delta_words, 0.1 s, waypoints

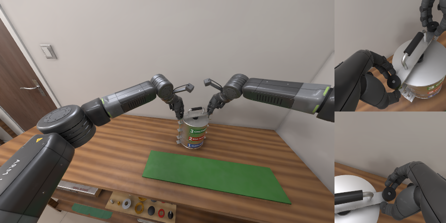R 238 337 523, -22 97 8, 34 0 94, 32, tips 15 24 124, 24 70 125, 6 70 125, -10 40 65, -22 39 59. L 66 338 482, 22 97 -9, -30 -2 -96, 32, tips 15 -23 124, 24 -70 126, 7 -70 126, -10 -40 65, -21 -38 58. Base. Head -1 29. Camera 552, 0 55 84, 100 0 0

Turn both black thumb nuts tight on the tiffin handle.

R up 1 away 1 ccw 19 tipleft 1 open 1t500500500i501499500m500500500r500500501l501500500 L right 1 down 1 near 1 ccw 20 close 1t500500500i500500499m500500500r500501500l500499500 B500500500 E499500
